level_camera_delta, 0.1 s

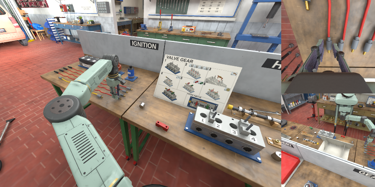R -166 469 584, 0 100 0, 50 0 87, 27. Base. Head 18 38. Camera 504, 0 62 79, 100 0 0

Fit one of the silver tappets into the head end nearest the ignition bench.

R513470496498488501500 B500500500
